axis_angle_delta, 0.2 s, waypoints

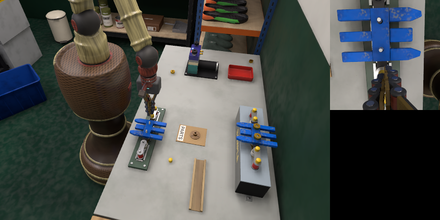R 386 -277 891, 0 -1 -100, -100 6 0, 0. Base. Camera 562 -970 1623, -11 69 -72, 99 16 0

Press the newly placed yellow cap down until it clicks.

position: 0.0 0.0 -1.5; rotation: 0.60 -0.19 -0.77 0.6
base: 0.0 0.1 0.0
